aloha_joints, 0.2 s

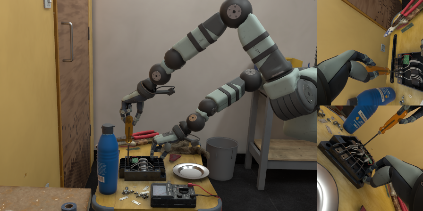R joints 88 -19 60 61 18 21 -58, 523 265 31, 22 22 -95, 64 70 31, 7, tips 13 25 104, 13 51 106, 6 38 53, -9 36 46. L joints 150 10 -19 106 -3 -3 -21, 545 380 197, 1 20 -98, -100 -5 -2, 16, tips 12 -24 104, 19 -50 105, 6 -55 104, -9 -36 47. Torso joints 550. Camera -260 1230 566, 61 -75 -26, -77 -63 3
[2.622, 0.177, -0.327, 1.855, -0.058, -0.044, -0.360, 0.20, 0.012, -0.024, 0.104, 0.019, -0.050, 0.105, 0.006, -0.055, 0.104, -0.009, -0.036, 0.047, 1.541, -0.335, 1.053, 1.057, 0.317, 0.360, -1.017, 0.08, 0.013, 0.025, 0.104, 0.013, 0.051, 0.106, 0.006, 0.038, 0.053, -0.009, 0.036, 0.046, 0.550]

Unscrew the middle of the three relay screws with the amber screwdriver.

[2.547, 0.038, -0.239, 1.794, 0.232, -0.139, 0.107, 0.01, 0.014, -0.041, 0.098, 0.019, -0.047, 0.104, 0.005, -0.042, 0.099, -0.009, -0.036, 0.047, 1.534, -0.337, 1.048, 1.050, 0.313, 0.359, -1.020, 0.00, 0.016, 0.045, 0.097, 0.018, 0.026, 0.094, 0.005, 0.038, 0.053, -0.009, 0.036, 0.046, 0.549]
